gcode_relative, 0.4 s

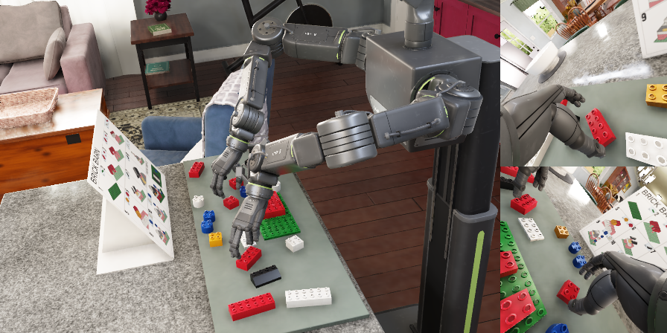R 539 -95 66, 0 0 -100, 90 44 0, 45, tips 12 11 104, 20 68 105, 5 68 105, -9 34 56, -18 33 50. L 542 155 67, 0 0 -100, -71 -70 0, 77, tips 13 6 104, 20 -84 105, 6 -84 105, -8 -34 56, -18 -33 50. Base. Camera 670 1156 853, -13 -86 -50, -97 21 -9

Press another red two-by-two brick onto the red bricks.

T1 G91 G1 X-0.6 Y1.0 Z-24.9 A0.0 B0.0 C0.0 S44.6
T2 G91 G1 X0.0 Y0.0 Z0.0 A0.0 B0.0 C0.0 S77.0
